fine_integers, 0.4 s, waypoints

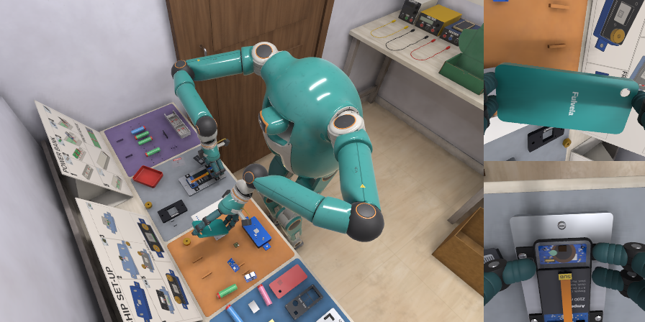R 384 -64 31, 0 2 -100, -8 100 2, 45, tips 0 -32 130, 12 30 131, -12 30 131. L 516 217 129, 61 -4 -79, 79 8 61, 120, tips 0 70 145, 12 -66 147, -12 -68 147. Base. Camera 661 646 1008, -32 -55 -78, -86 51 0
38407,-6415,3080,1244,-31370,-356,4526,0,-3199,12970,1151,3030,13053,-1151,3042,13056,51607,21664,12920,17531,18829,5623,11972,0,6999,14519,1152,-6571,14741,-1151,-6795,14677,0,0,0

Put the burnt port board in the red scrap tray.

38391,-6462,1125,1239,-31323,-240,4540,0,-3215,12976,1151,2956,13023,-1152,3012,13046,51607,21639,12935,17531,18828,5624,10447,0,5652,14821,1151,-5622,14988,-1151,-6075,14847,-1,2,0
